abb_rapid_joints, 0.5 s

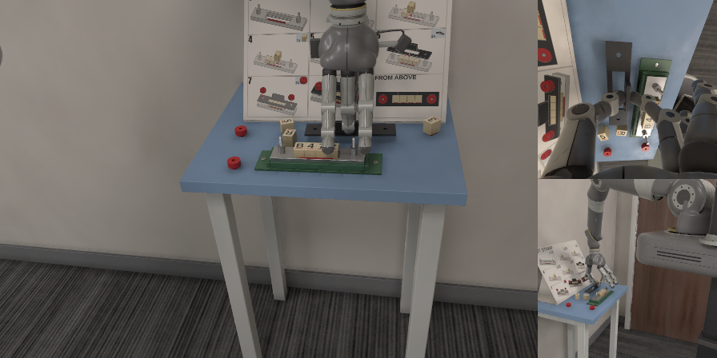R joints 7 73 -27 75 21 51 109, 623 -265 59, -8 -2 -100, -97 -24 8, 2, tips 0 -14 175, 30 109 169, 0 12 177, -30 109 170. Torso joints 922. Base. Camera -114 -489 477, 72 40 -57, 42 -90 -11
MoveAbsJ [7.1,72.9,-26.8,74.7,20.7,51.2,108.9], vmax, fine, tool0;
g_MoveTo 2.4;
Set_thumb [0.0,-13.9,175.2];
Set_index [30.3,108.9,168.7];
Set_middle [0.0,11.8,177.5];
Set_ring [-30.3,108.6,169.6];
Set_torso [922.4];
Set_base [0.0,0.0,0.0];

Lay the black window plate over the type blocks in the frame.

MoveAbsJ [9.7,65.4,-20.5,80.5,10.7,46.0,80.8], vmax, fine, tool0;
g_MoveTo 0.5;
Set_thumb [0.0,3.6,167.4];
Set_index [30.3,97.3,175.7];
Set_middle [0.0,-16.2,163.5];
Set_ring [-30.3,100.7,173.9];
Set_base [0.1,0.0,0.0];
